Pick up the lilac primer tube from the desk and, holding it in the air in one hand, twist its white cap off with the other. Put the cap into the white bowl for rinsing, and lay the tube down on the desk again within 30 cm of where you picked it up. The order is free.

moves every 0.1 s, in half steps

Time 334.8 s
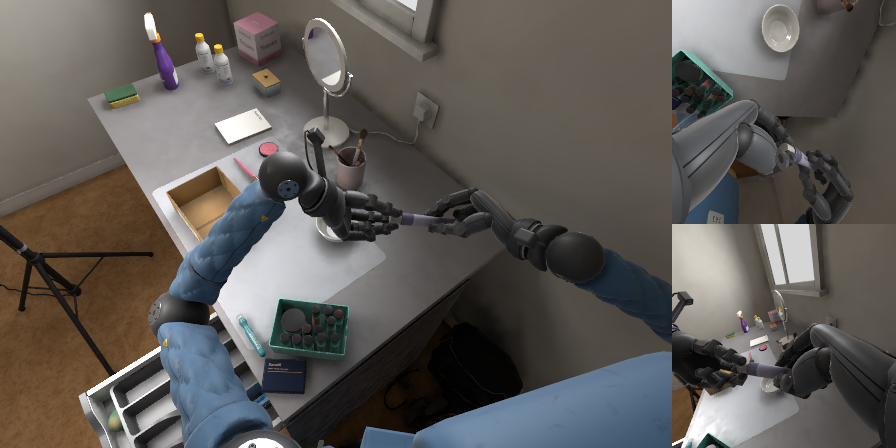C555 R548639347422561513506487599006t517536624i525559625m506556625r486543557e651646290 L528637348599515495514401492008t519467623i525441625m506443624r486457556e438653309

Rt501513496i499491497m500491496 L502496500434490503500t501490497i499509497m500504498
Rt500511496i499493497m500492496 L502498500412486503500t501491497m500503498
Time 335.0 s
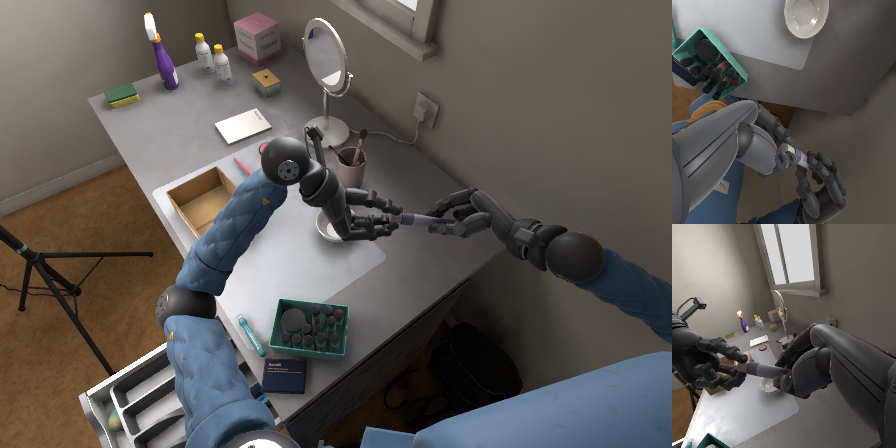C555 R548639347422561513506487599006t517535624i525559625m506556625r486543557e651646290 L528637349599515495515402512009t518467623i525441625m506443624r486457556e441652311

Rt500509497i500494498m500493496 L502498498399486505500t501490497i499508497m500503499
Rm500494497 L502498498397486504500t501491498r500500501
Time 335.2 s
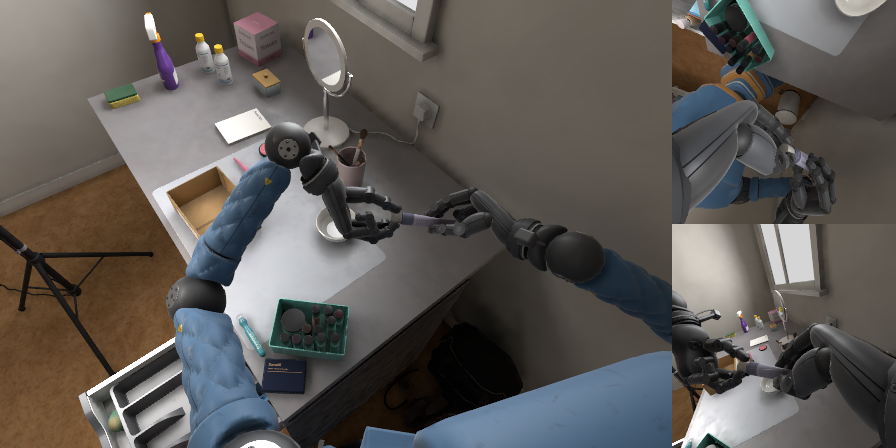C555 R548639348422561513506487599007t516534624i525559625m506556624r486543557e651646290 L528637349599514495515419557009t518468623i525442625m506442624r486457556e445650314

Rt500508498i500495499 L502498498397484504500t501492498i499507498m500502500
Ri500496499m500495498 L500500498395484504500t501492498
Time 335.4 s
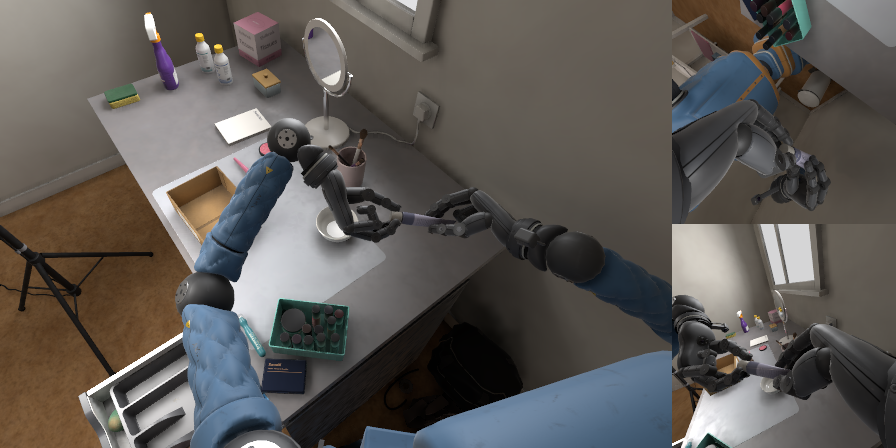C555 R548639347422561513506487599007t516534624i525559625m506556624r486543557e651646290 L528637349599515496511448585010t517468624i524442625m506442624r486457556e448651316

Rt500507498 L500500498395484504500t501493498i500506498r500501501
Rm500496498r500499501 L502500498397484504500m500502499
